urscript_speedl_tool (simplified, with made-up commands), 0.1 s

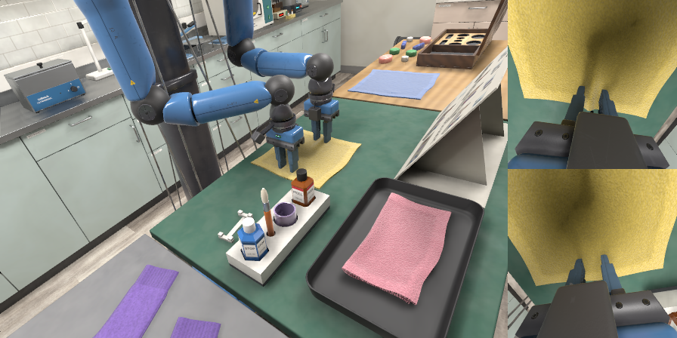R 23 491 728, 1 100 0, 75 0 -67, 31. L 146 491 864, 0 100 0, -74 0 67, 28. Base. Camera 507, -9 56 83, 99 15 0

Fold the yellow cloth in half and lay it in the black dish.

right: speedl(in_tool([-0.001, -0.002, -0.003, 0.00, 0.00, 0.00]), a=5)
right: rq_move(210)
left: speedl(in_tool([-0.001, 0.008, 0.000, 0.00, 0.00, 0.00]), a=5)
left: rq_move(209)
set_base([0.000, 0.000, 0.00])
